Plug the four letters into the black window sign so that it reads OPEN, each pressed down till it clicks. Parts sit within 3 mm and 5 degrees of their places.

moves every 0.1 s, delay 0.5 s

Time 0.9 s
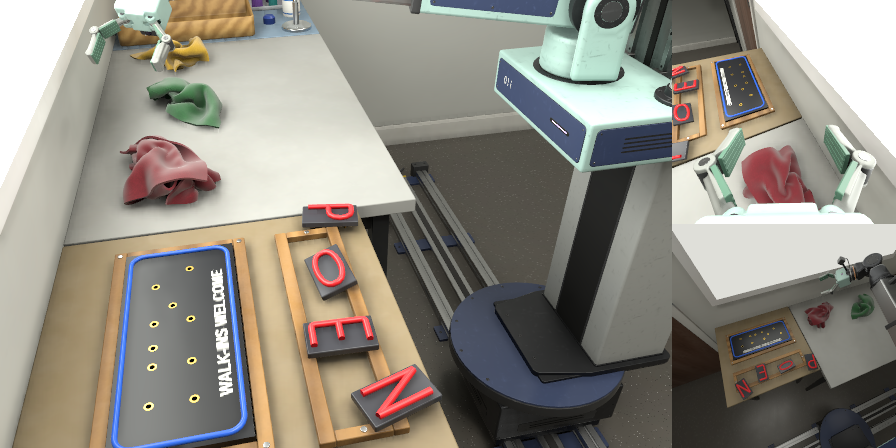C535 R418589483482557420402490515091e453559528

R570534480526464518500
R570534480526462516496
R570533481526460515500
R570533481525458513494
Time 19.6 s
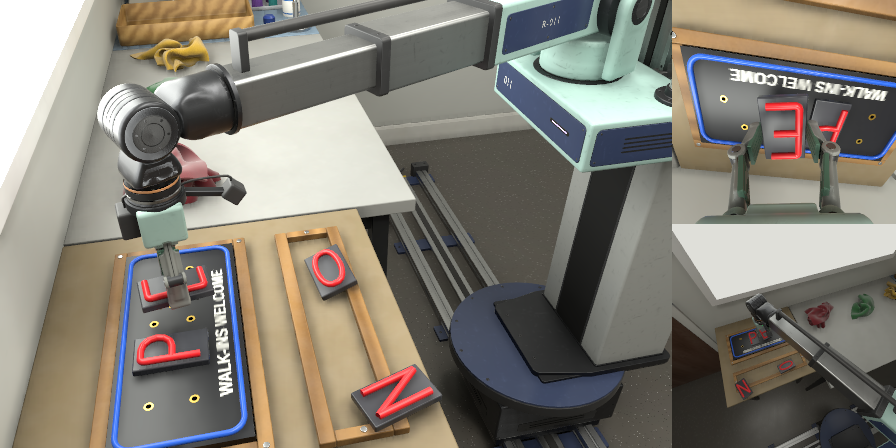C535 R444631401500600500529500404055e465575416

R500503500
hold
hold
hold
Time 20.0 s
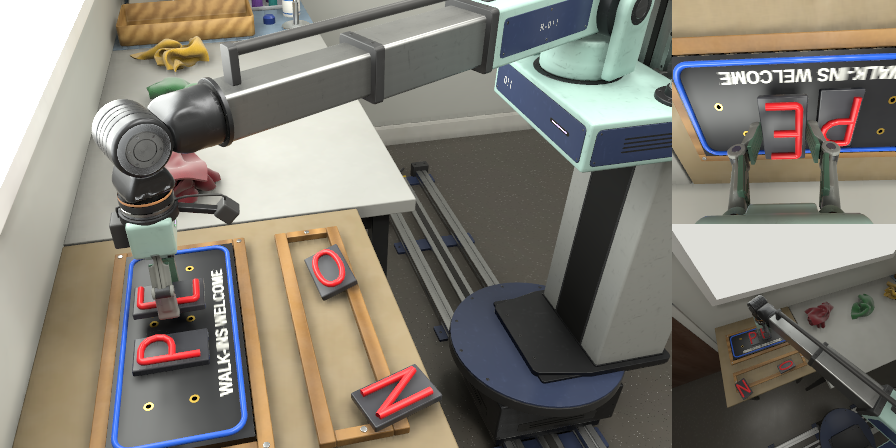C535 R443636402500600500521500402055e463579416

R500502500
R500505500
R500507500
R500508500
R500506500
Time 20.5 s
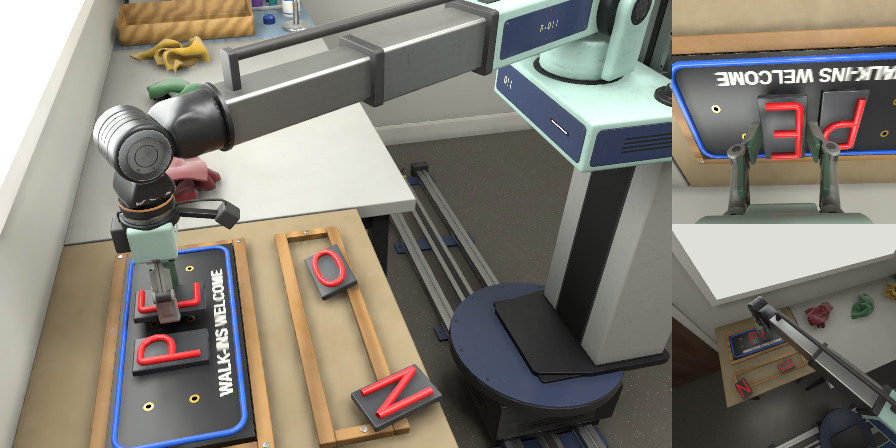C535 R443637402500600500521500402055e463580416

R500504500
hold
hold
hold
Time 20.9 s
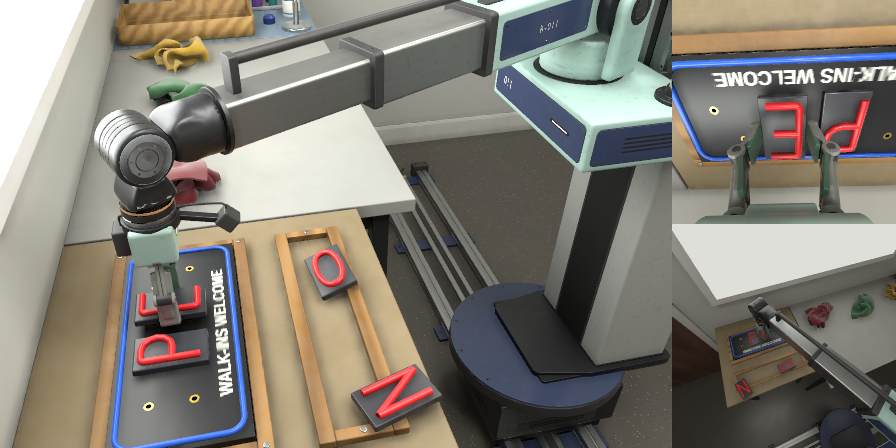C535 R443639402500600500521500402055e463581416

R500504500
R500509500
R500512500
R500514500
R500515500
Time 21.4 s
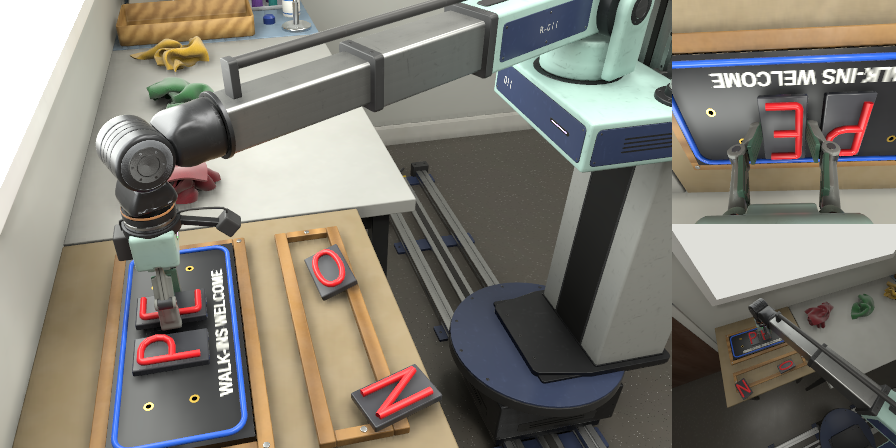C535 R443640402500600500521500402055e463582416

hold
R500509500
R500504500
R500501500
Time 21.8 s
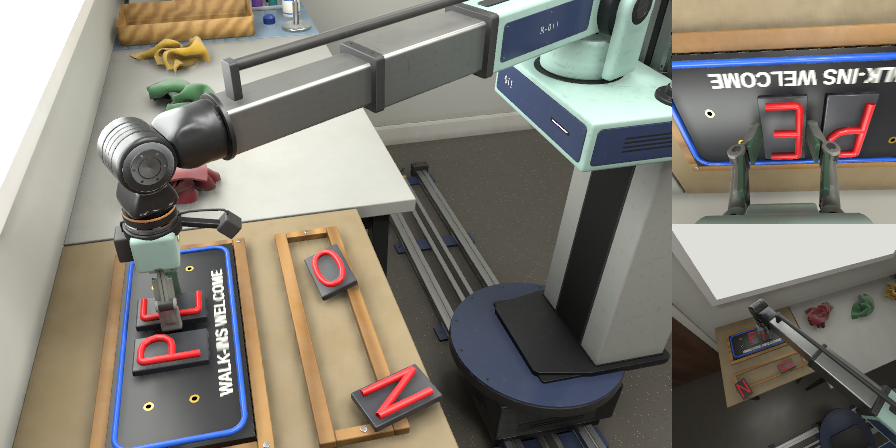C535 R443641402500600500521500402055e463583416

R500499500
hold
R500498500
hold
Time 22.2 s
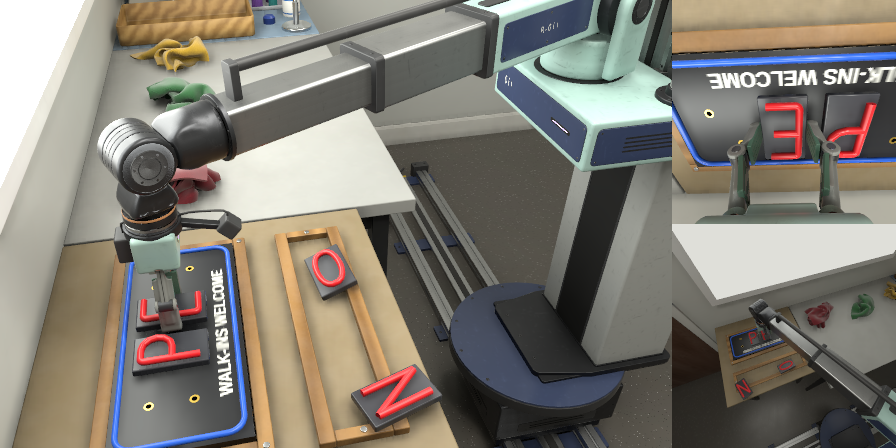C535 R443641402500600500521500402055e463583416

hold
R500498500500500500510
R500498500500500500509
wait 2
R500498500
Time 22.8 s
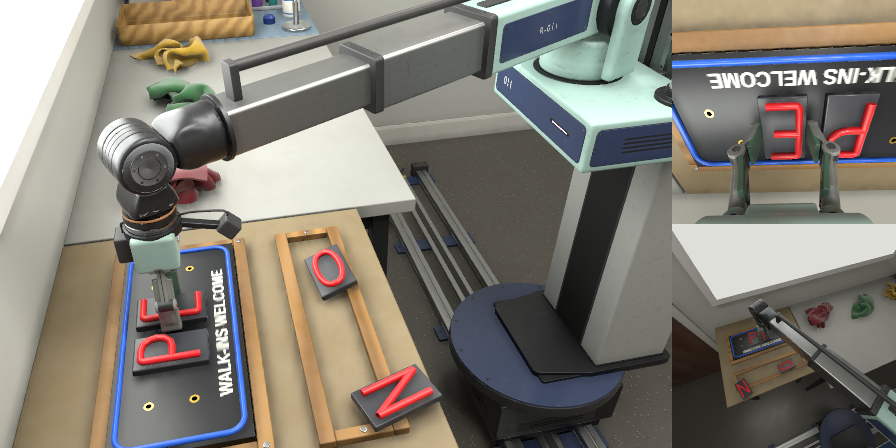C535 R443641402500600500521500402055e463583416

R501493500
R502485501499502499500
R505478502498505498500
R513475506494511495500
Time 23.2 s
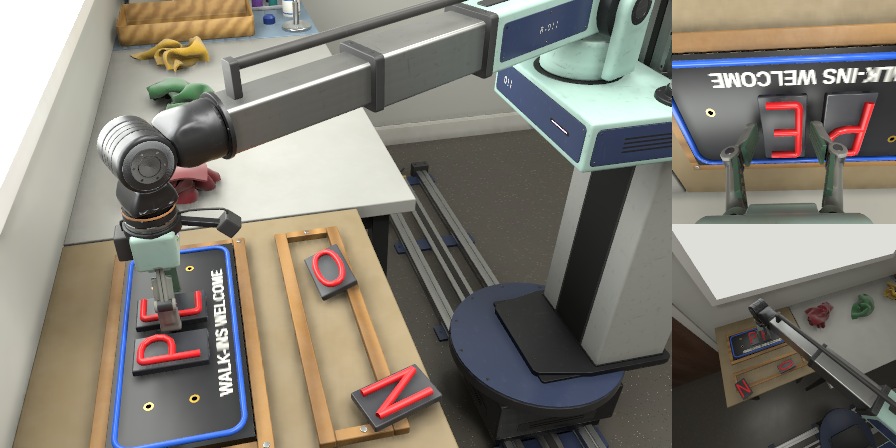C535 R443640402500600500521500402064e463582416

R524477510490520492500
R536483515485531486500
R546488519482539481500
R552491521481544476500
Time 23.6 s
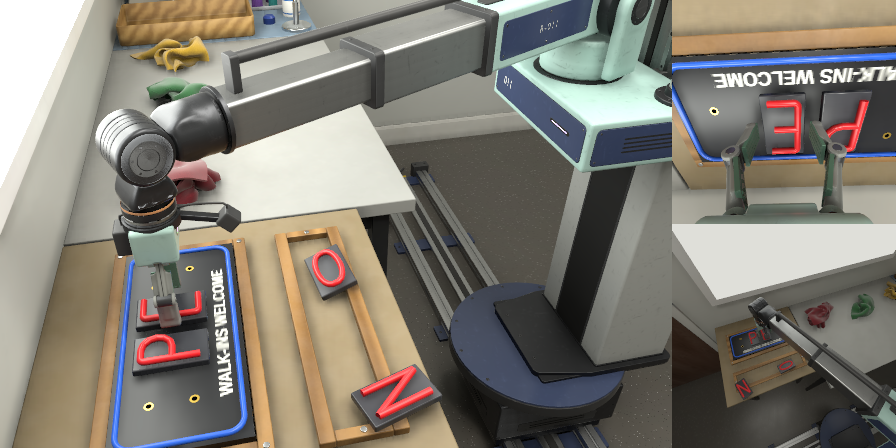C535 R444636402501600499519499402064e464579417

R555493522482546472500
R556494522483546467500
R555494523485544464500
R554494523487542461500
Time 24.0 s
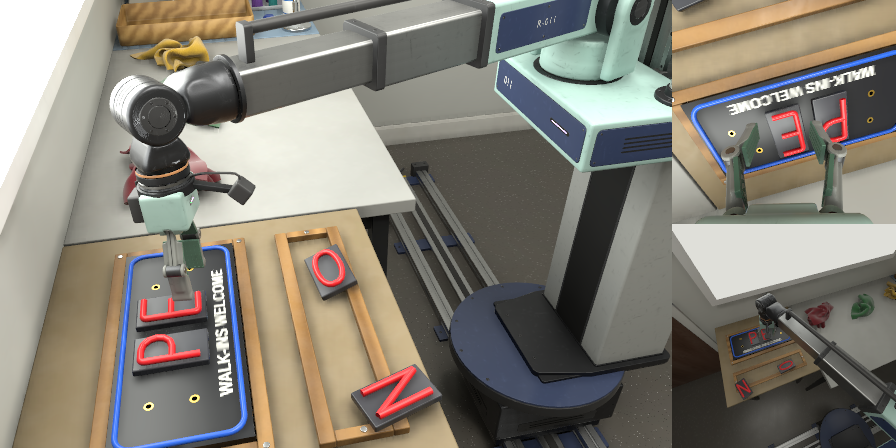C535 R454630406511598483487484402064e468574430

R553495522488539459500
R547498519490534462500
R537502516492526468500
R527508511495518477500
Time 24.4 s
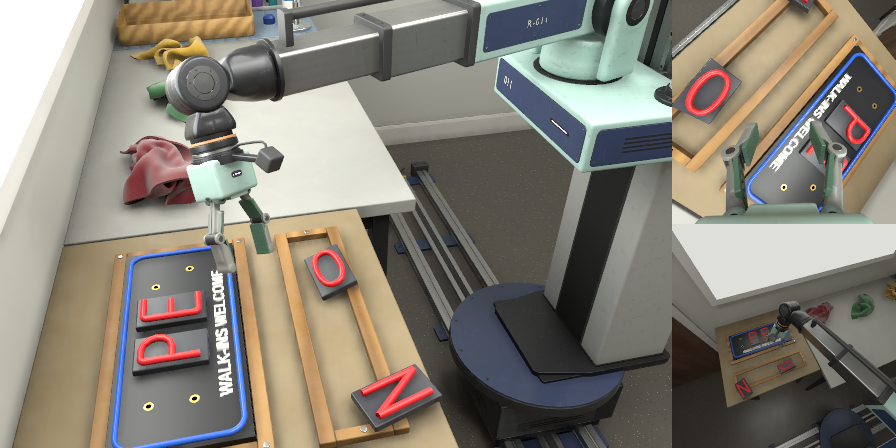C535 R473628414527584453433482428064e480579453

R517513507497510486500
R510514504499505492500
R505512502
R502509501
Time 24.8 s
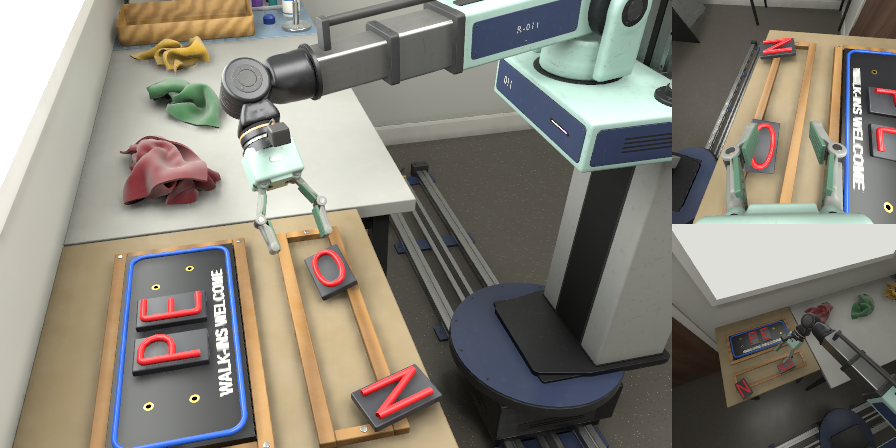C535 R489627421535563431408511463064e492588471

hold
hold
R500501500
hold
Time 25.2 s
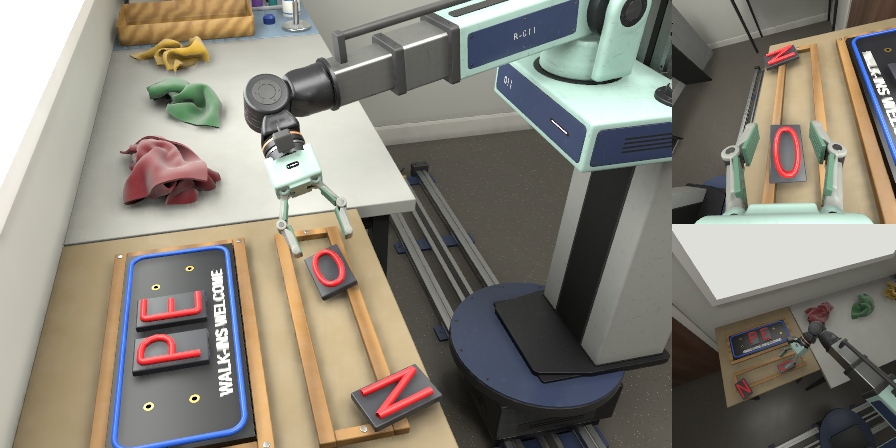C535 R494631423536556426407523472064e496595475

hold
R499505500501499499500
R499510500502498497500
R500518501502497496500
R503523502
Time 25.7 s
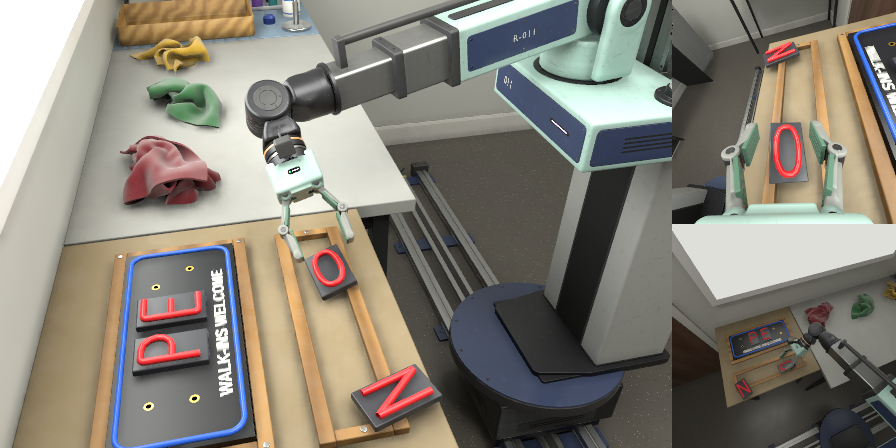C535 R494632423537556426407523472064e496596475

R504523502501499498500
R505519502
R504513501
R503508501
hold
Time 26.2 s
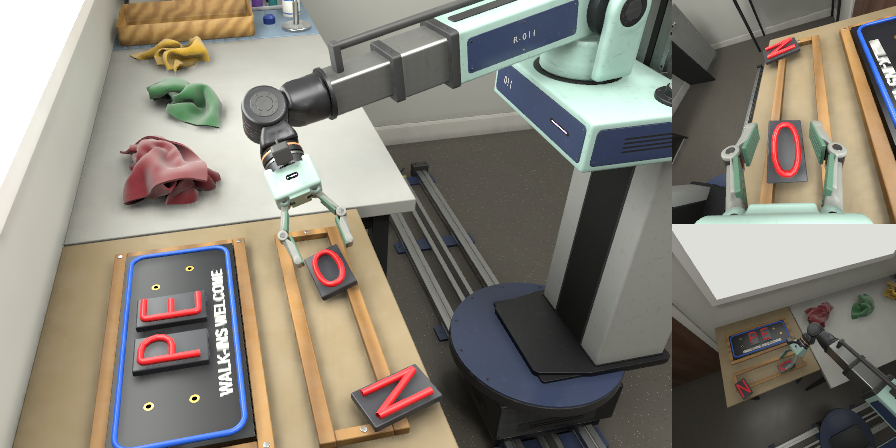C535 R494636423540556428408527470064e494600474

hold
hold
R500500500500499500478
hold
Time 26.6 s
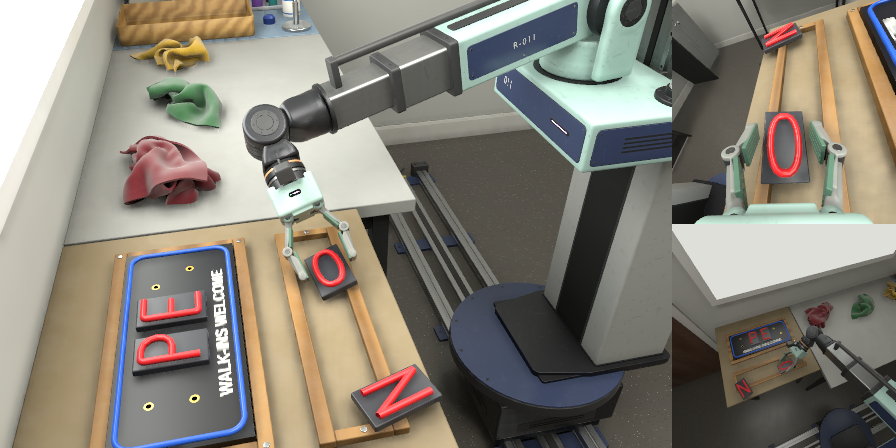C535 R495642423541556428409528470064e495605474

hold
hold
R500496500
R500490500
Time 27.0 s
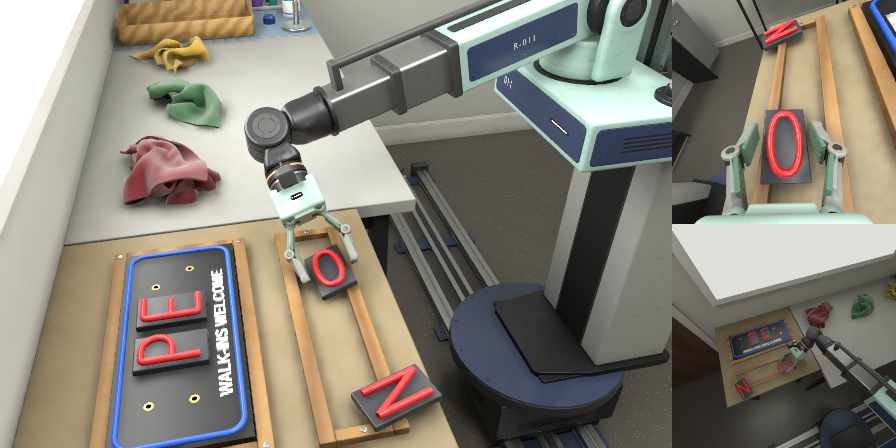C535 R496643424541556428409528470064e495605474

R500479500
R500468500
R500466500
R500473500
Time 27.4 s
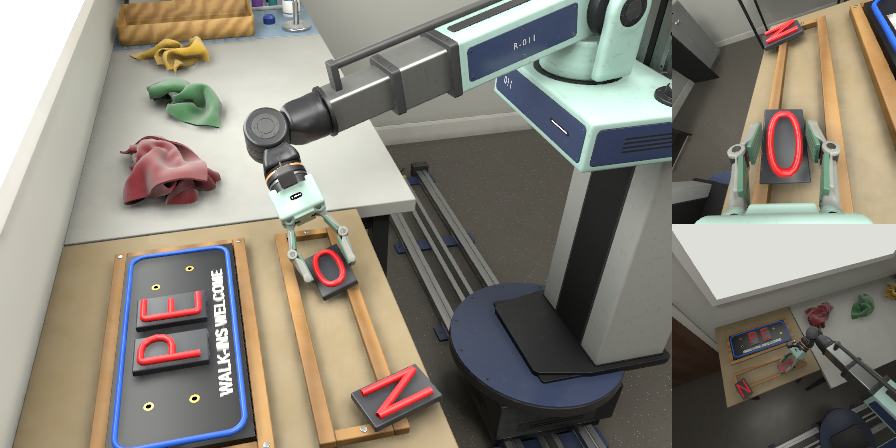C535 R496642424542556429409528469055e494605474

R500484500
hold
hold
hold
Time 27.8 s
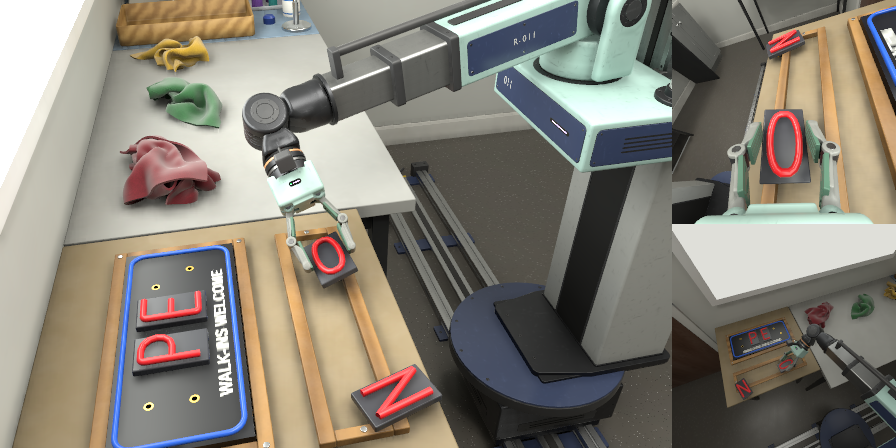C535 R496634424541557429409528469055e495597474

hold
R497498496497503502500
R494496492493507504500
R489494485488513507500
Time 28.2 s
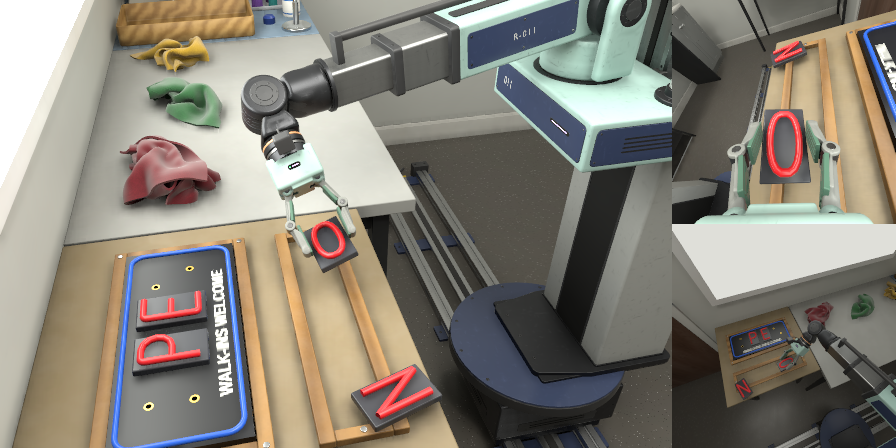C535 R496630424542556429409528469055e495594474

R485491479483518509500
R480489474480522510500
R477487470479526511500
R475487468480529511500
R473487466482531510500
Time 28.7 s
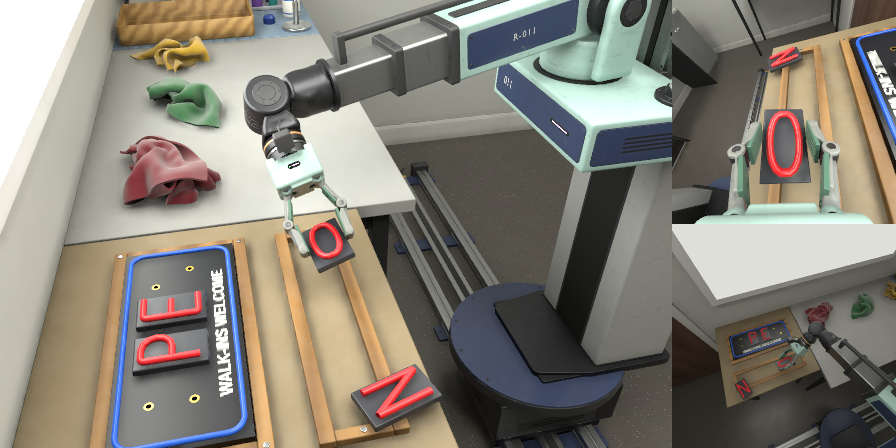C535 R494629421534553423406522474055e497595475

R472488466484533508500
R471489466487534506500
R472492466490534504500
R472495466494533502500
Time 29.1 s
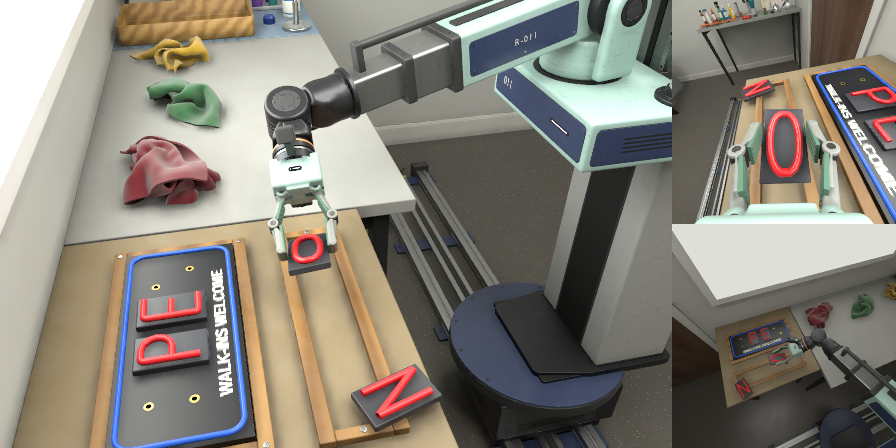C535 R487625411505535407400507497055e506600475

R472499465498532500500
R472501465502531499500
R472503465505530498500
R473505465508530497500
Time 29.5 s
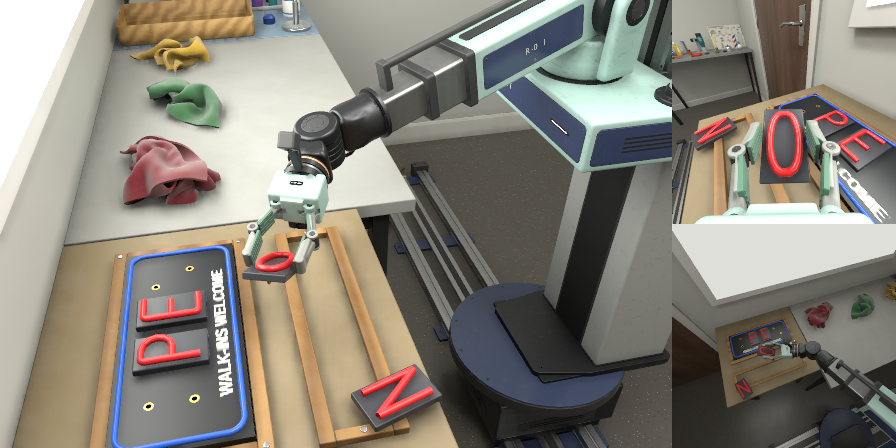C535 R477621399467519407406501534055e516604465

R473507465509530495500
R473509465510530492500
R474510466510529488500
R475513466511528483500
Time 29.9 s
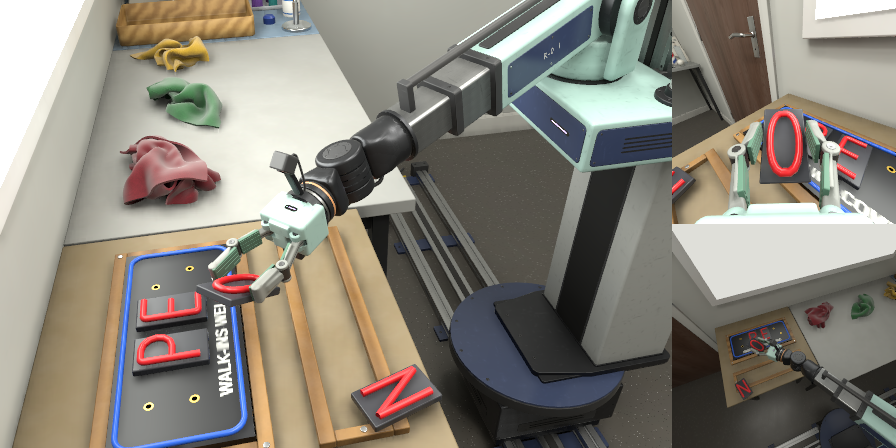C535 R467621388436519425424501565055e522604446

R478514468511525481500
R481516472510522480500
R487517479508516483500
R491518486506511487500
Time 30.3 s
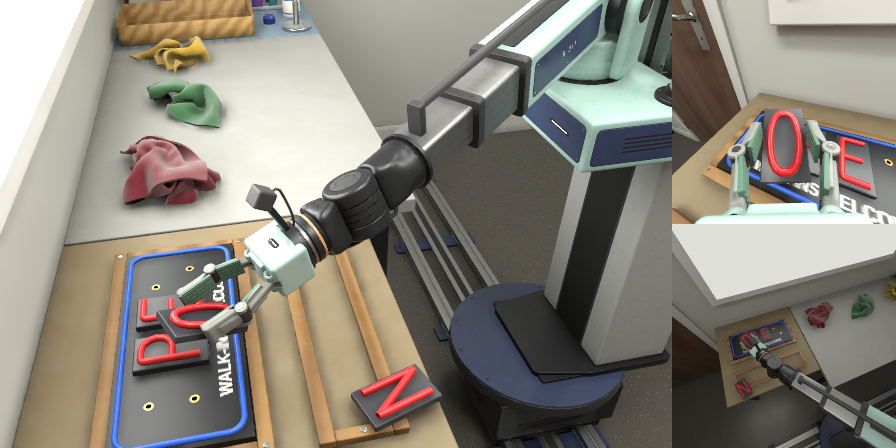C535 R458623376417531454451498587055e521601421

R495517492
R497516496
R499513499500501499500
R500510500
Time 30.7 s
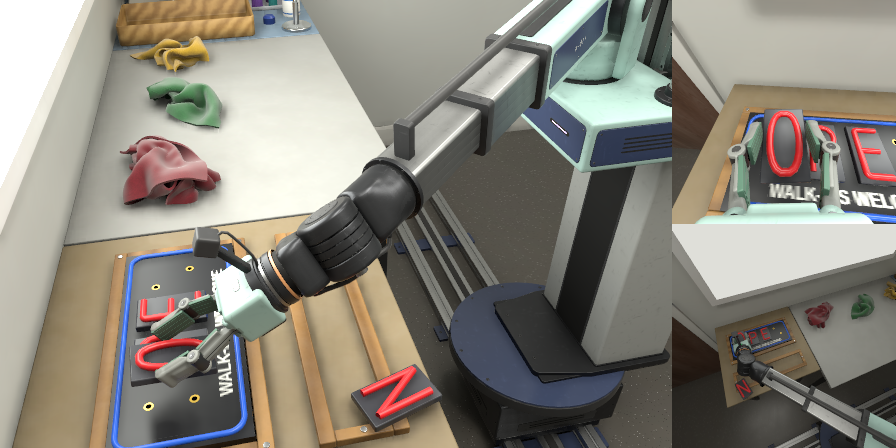C535 R451629366418553481475495597055e513595397

R500506500
hold
hold
hold
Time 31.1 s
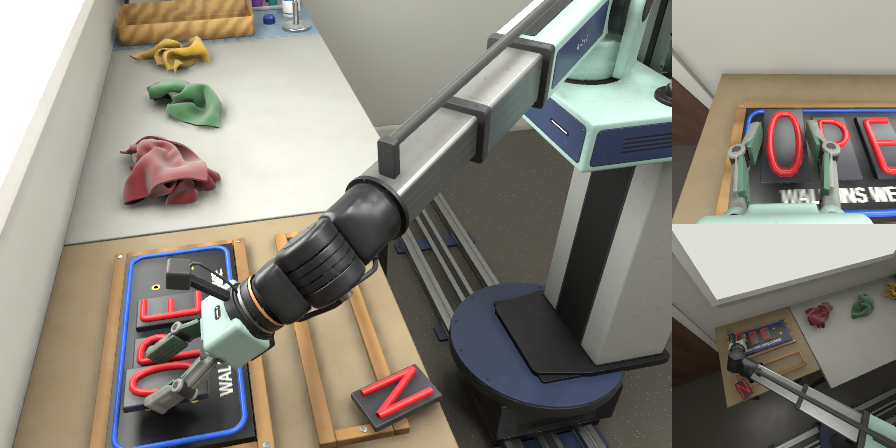C535 R450634364420559487479494598055e510597392

R500503500
R500505499
R500508499
R501508500
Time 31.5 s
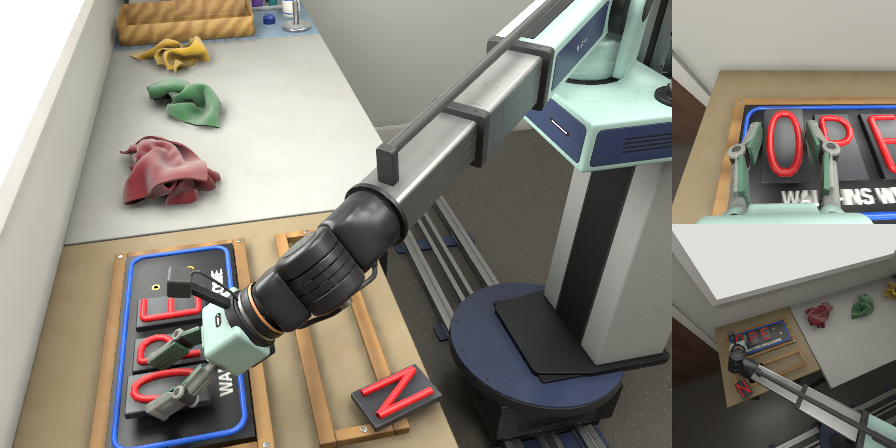C535 R450636364420559487480494598055e510599391

R501506500
hold
hold
hold
R500505500
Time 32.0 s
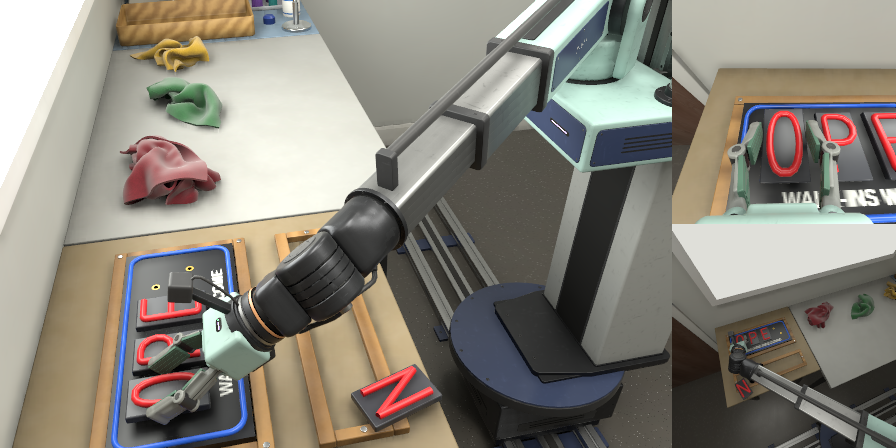C535 R450638364420559487480494598055e510601391

R500509500
R500512500
R500514500
R500515500
R499514500501500498500
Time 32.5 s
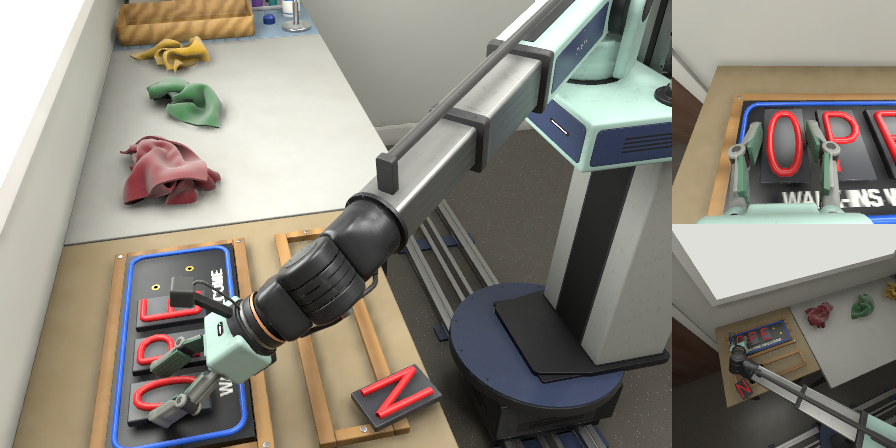C535 R450639364420559487480494598055e510602391

R499509500
R499504500
R499501500
R500499500
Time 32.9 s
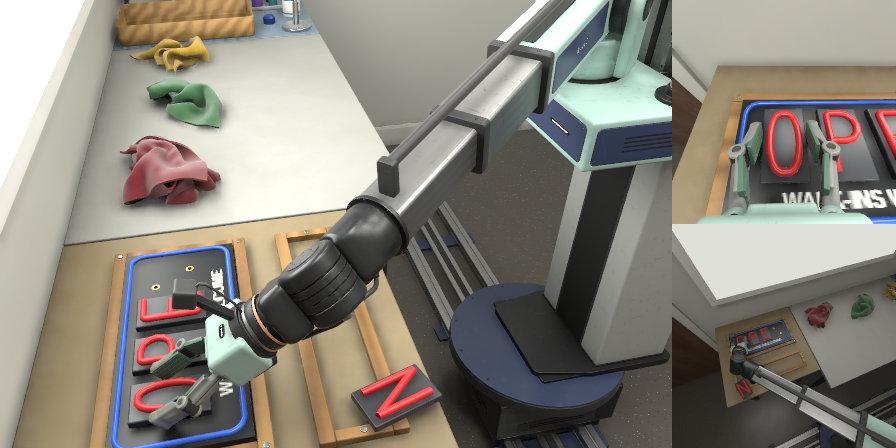C535 R450640364420558486479495598055e510603391

hold
hold
R500498500
hold
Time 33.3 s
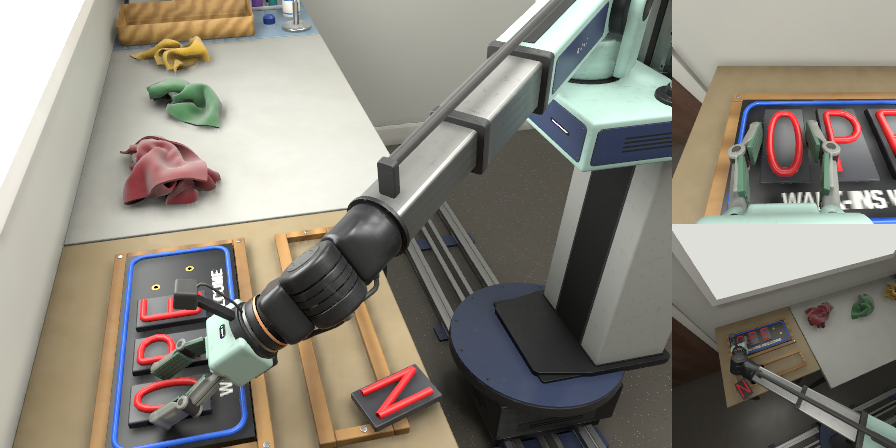C535 R450640364420558486479495598055e510603391

R500499500501500500510
R500499500501500500509
hold
R500500500
R500497500500500500500
R500492500
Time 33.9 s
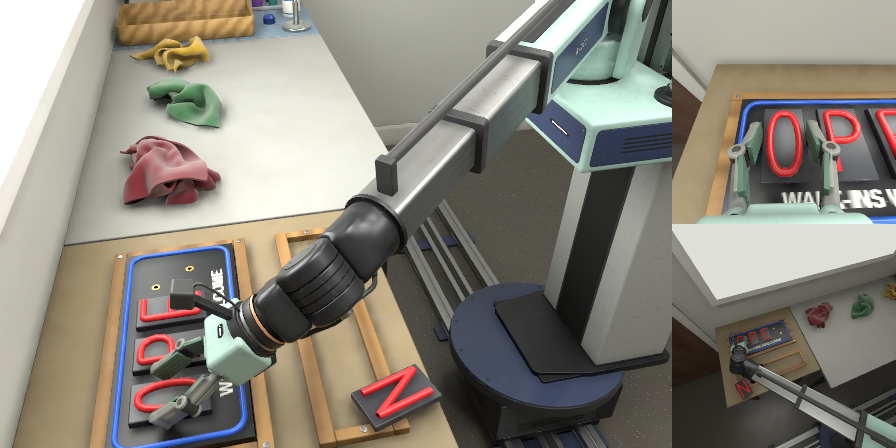C535 R450640364421560487480495598055e510602391

R502485500
R506478500500499500500
R517475501499498500500
R531477502499496500500
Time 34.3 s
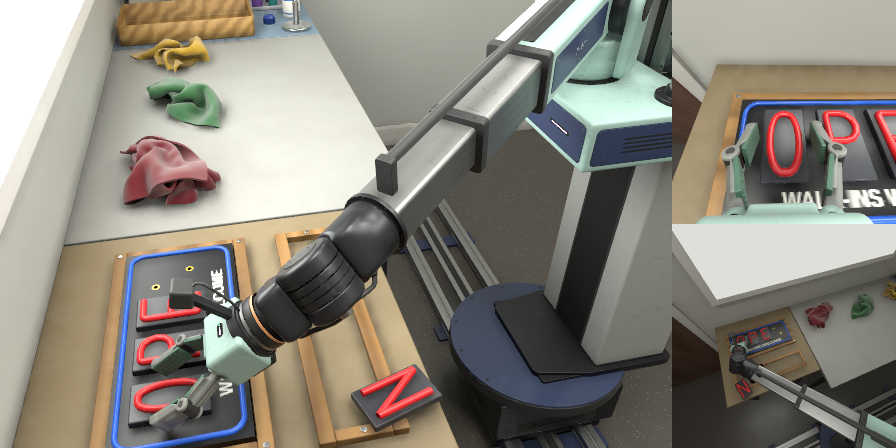C535 R450639364421560487479494598064e510602391

R546482502499495500500
R559487503498493501500
R567492503498492500506
R573494504498491500500
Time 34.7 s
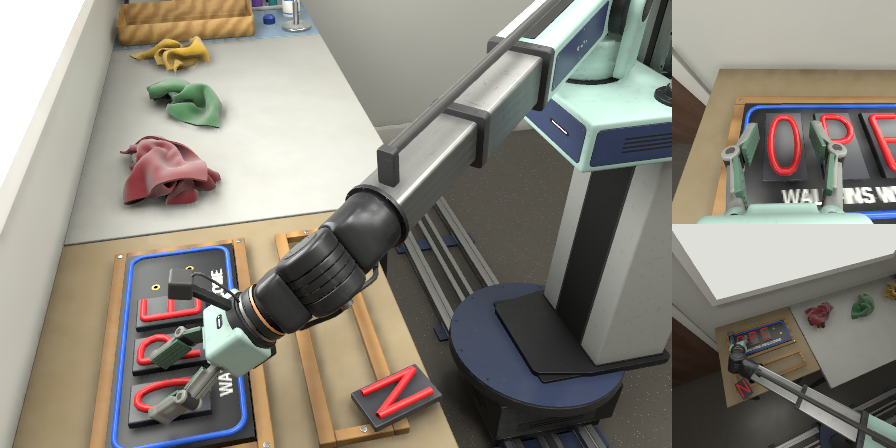C535 R451634364421559487479494598064e512596392

R575495504498491500500
R575495504497490500500
R574496504497490500500
R572497503498490500500
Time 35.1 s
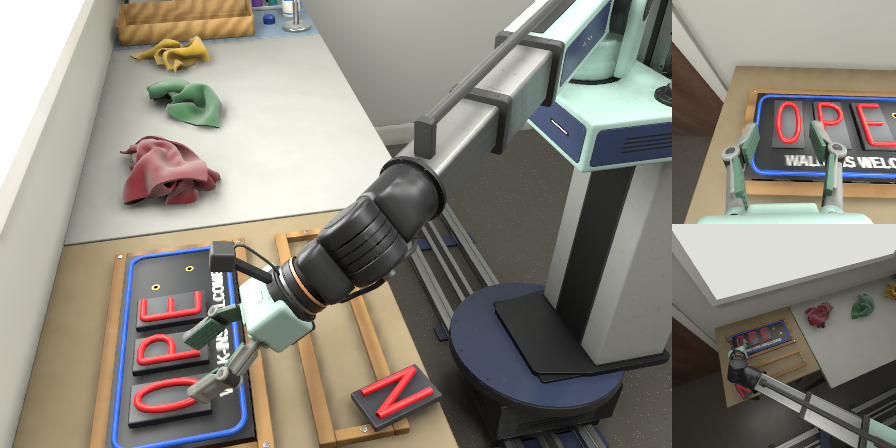C535 R467628365422559480473496596064e528592398

R564500503498491500500
R550504502499493499500
R534509502499495499500
R520513500
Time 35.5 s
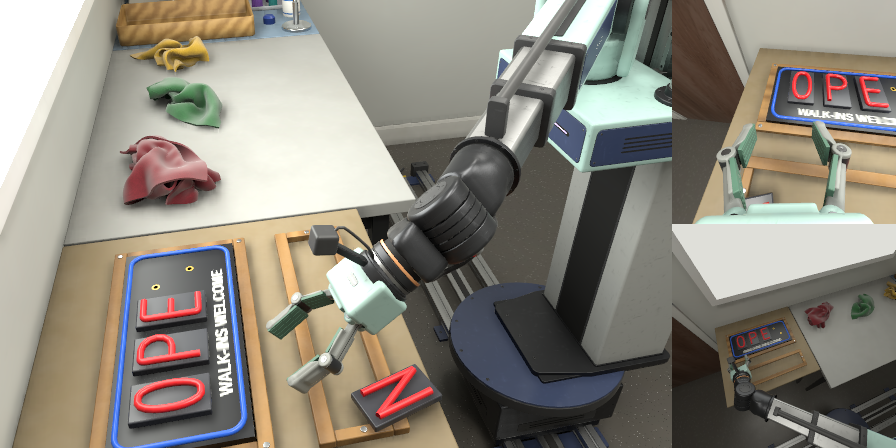C535 R492626366424558470462498593070e550590406

R511514500500498500500
R505512500
R502509500
R500505500
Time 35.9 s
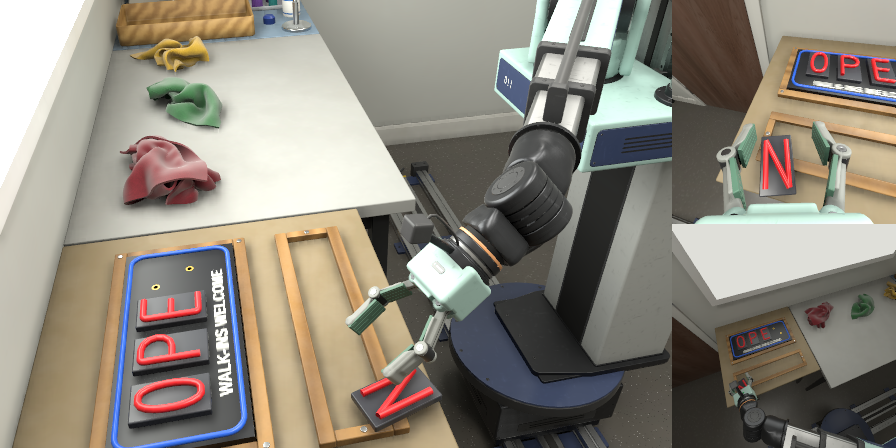C535 R513626368427557462454500589070e565591412

hold
hold
hold
R499505499
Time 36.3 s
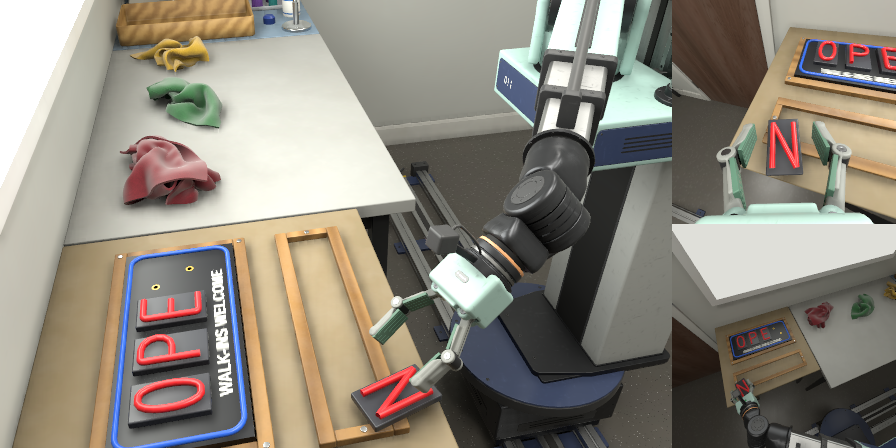C535 R517631368428557460452500588070e567594413

R499511498499500501500
R499519498
R499523498
R499522499
R499519499
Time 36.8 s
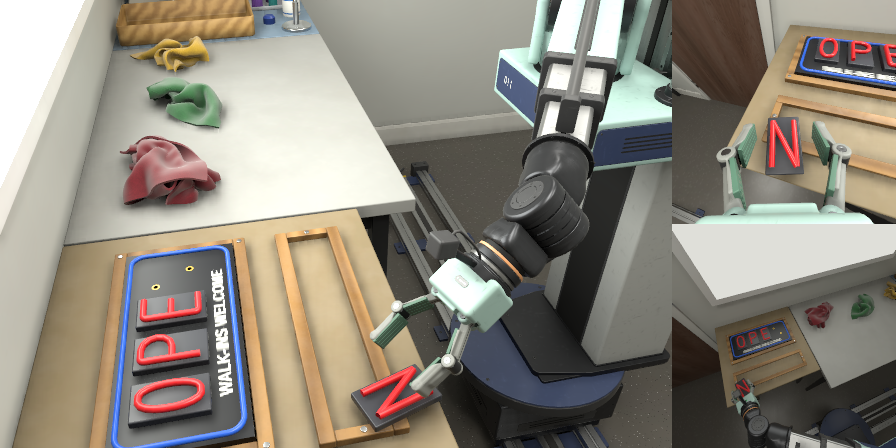C535 R517631368428557460452500587070e567595413

R500513499
R500507500
hold
hold
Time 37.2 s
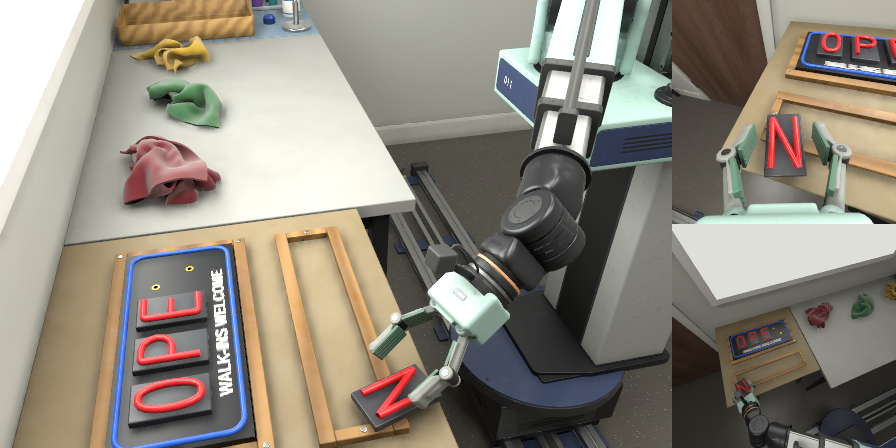C535 R516638367428556460452501587070e566601412

R500501500500500501472
hold
hold
hold
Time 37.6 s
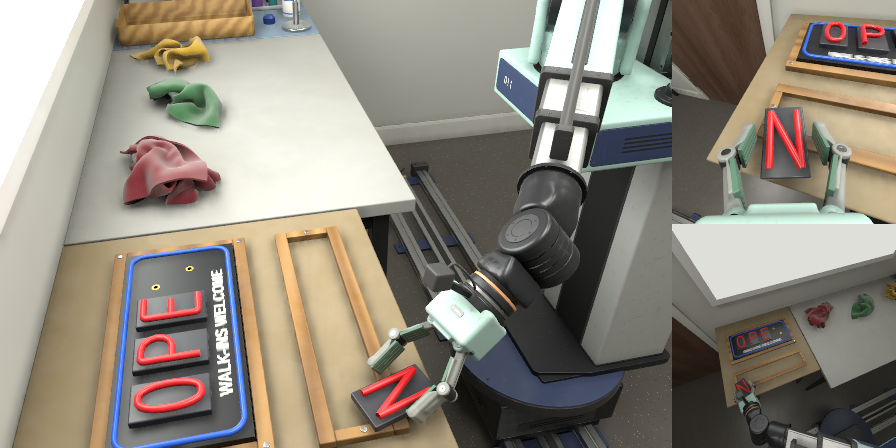C535 R516642367428556460452501587070e566604412

R500499500
R500493500
R500485500
R500473500
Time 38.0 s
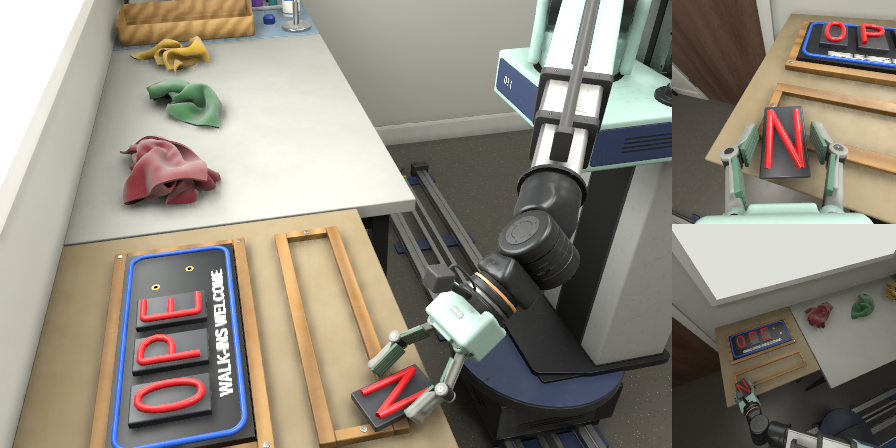C535 R516642367427556460452500587055e567605412

R500465500
R500468500
R500478500
hold
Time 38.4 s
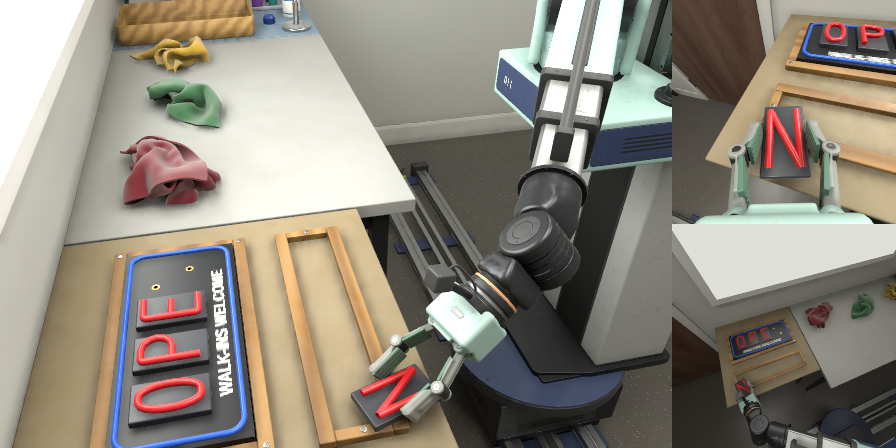C535 R516641367427556460452500587055e567603412

hold
hold
hold
R492499506
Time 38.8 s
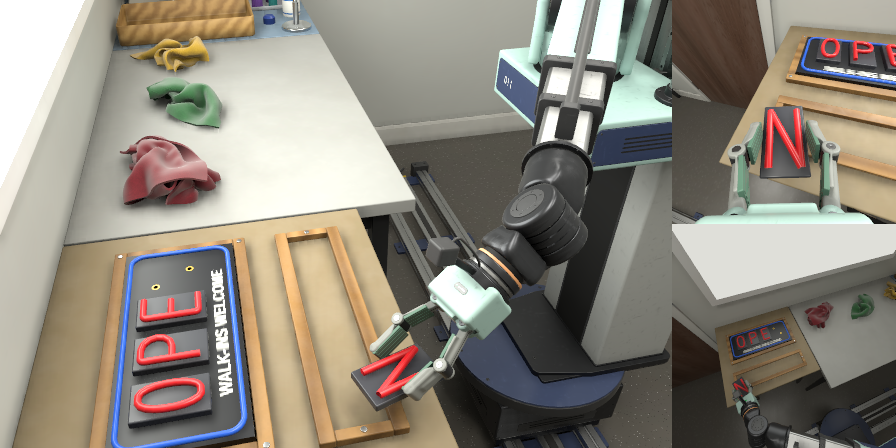C535 R516631367428556460452500587055e567594413

R483499512500502499500
R470500521500503499500
R459500529500505499500
R449500536501506500500
R443499541501507500500
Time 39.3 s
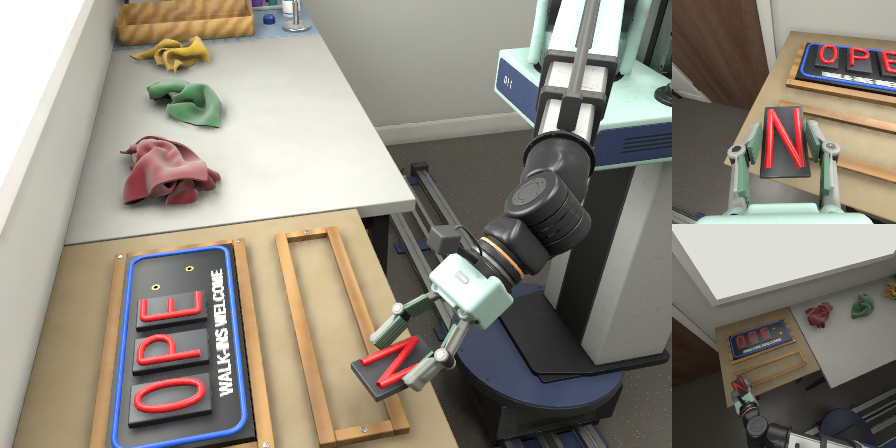C535 R516629367427556460452500587055e566594413

R439499543501507500500
R438499544500508500500
R438500545500508500500
R438500545500508500500
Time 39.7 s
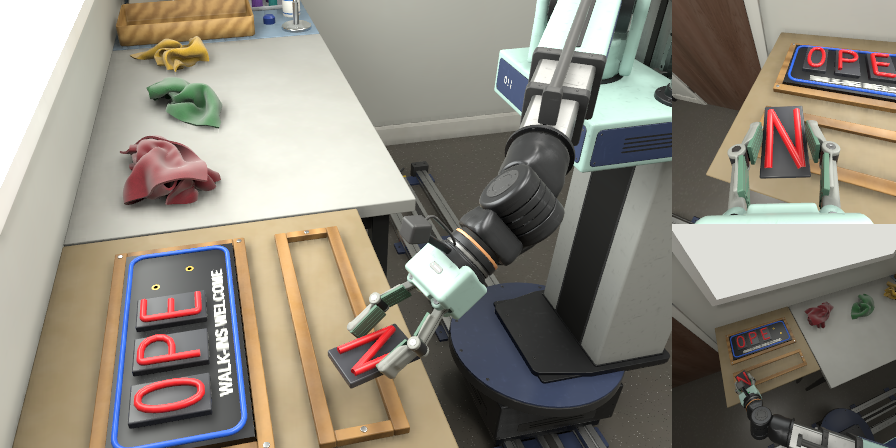C535 R506629374427557462455501589055e557593418

R438500545500507500500
R437499545500507500500
R437499544500507500500
R438499543500507501500
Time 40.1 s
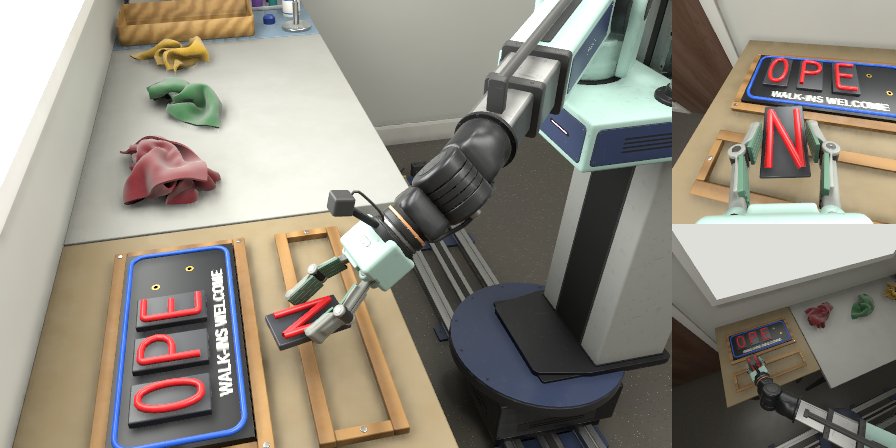C535 R485629388424557469462500593055e540593427

R443501540500507501500
R450504536500506501500
R463508528
R475511519500503500500
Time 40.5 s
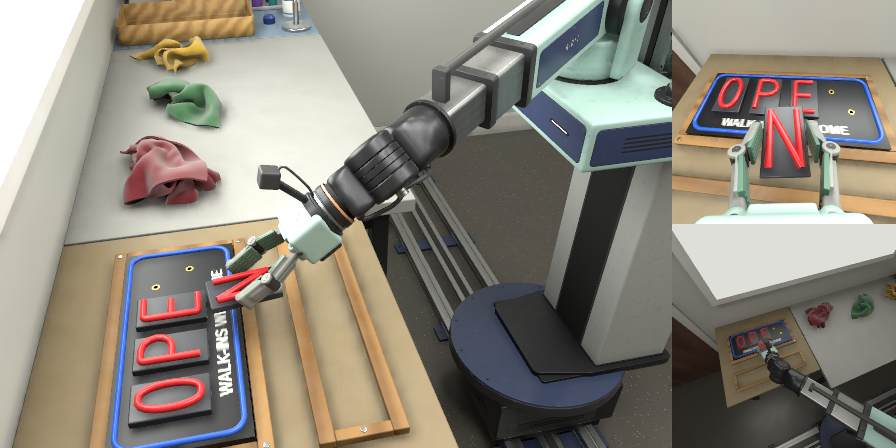C535 R464629403422557475470501595055e523593436

R486514510
R493514505
R497512502
R500509501
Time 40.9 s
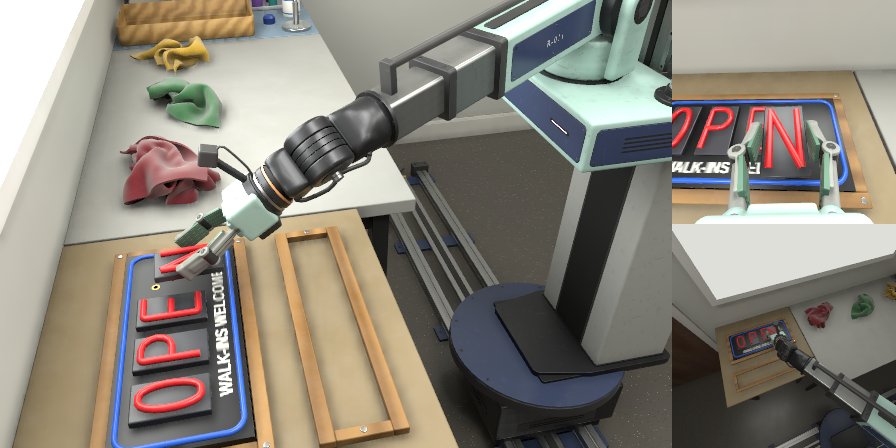C535 R444629417420557481477501597055e508594444

R500506500
hold
hold
hold
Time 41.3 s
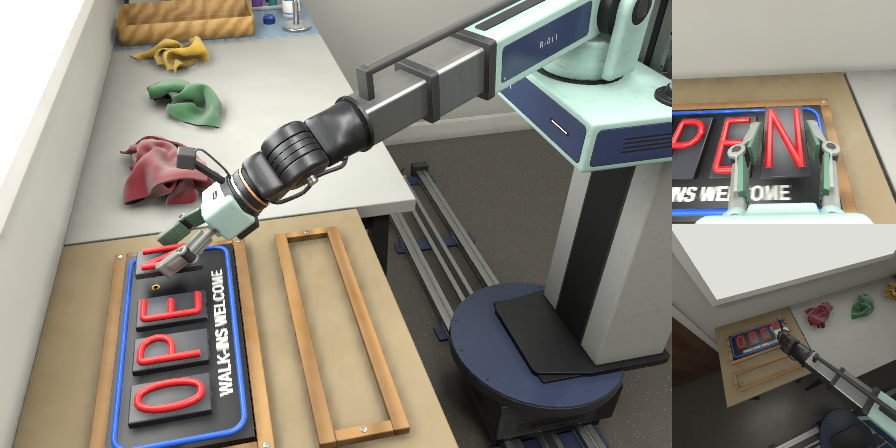C535 R439634420420557482479501598055e505598445

R501502500
R501505500
R501508500
R500508500
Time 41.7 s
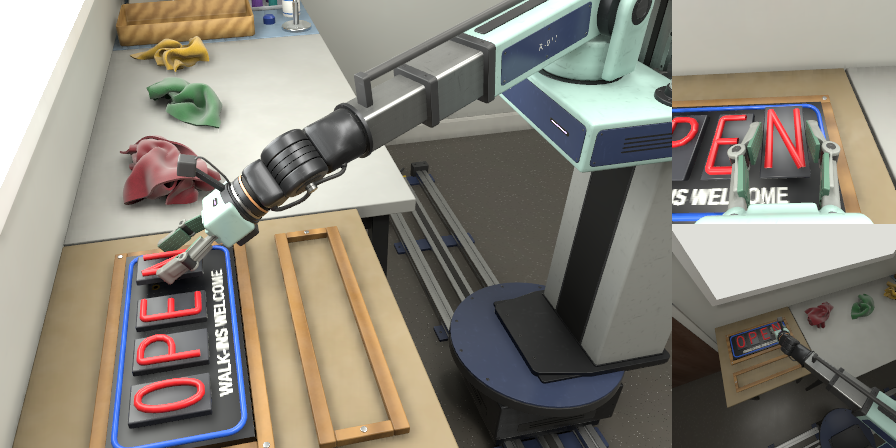C535 R439636420420557483479501598055e505599445

R500506499
hold
hold
R500501500
hold
